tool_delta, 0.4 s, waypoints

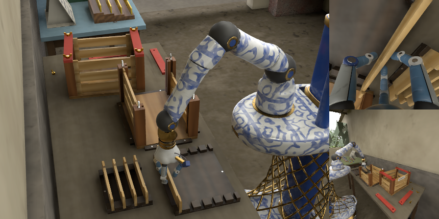R 10 1126 1123, 0 100 0, -96 0 -27, 35, tips 0 -26 147, 22 13 146, -22 13 147. Base. Camera 1953, 0 59 80, 100 0 0

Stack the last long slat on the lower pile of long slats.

R500500500500500500473t500513500i489493500m512493500 B500500500
